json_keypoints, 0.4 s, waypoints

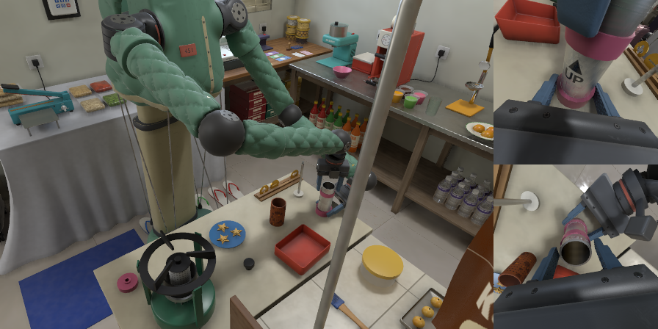R 725 150 129, 0 0 -100, 77 64 0, 65. L 725 151 20, -35 -84 -41, -93 38 1, 62. Camera 1150 -812 956, -53 61 -59, 74 67 2
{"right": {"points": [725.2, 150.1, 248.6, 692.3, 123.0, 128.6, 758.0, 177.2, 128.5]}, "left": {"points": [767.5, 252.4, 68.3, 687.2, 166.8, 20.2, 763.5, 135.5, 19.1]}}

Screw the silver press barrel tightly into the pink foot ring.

{"right": {"points": [725.4, 150.0, 248.5, 701.2, 130.3, 128.6, 749.3, 169.8, 128.5]}, "left": {"points": [767.8, 252.4, 68.0, 692.0, 164.9, 19.9, 759.1, 137.3, 19.0]}}
